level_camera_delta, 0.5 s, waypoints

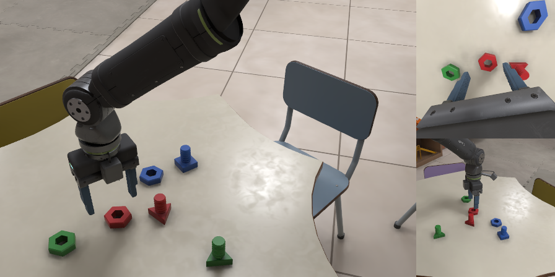R -187 588 597, -1 100 1, 84 0 54, 75. Camera 1172, 0 60 80, 100 1 0

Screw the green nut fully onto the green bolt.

R418486443510532503500
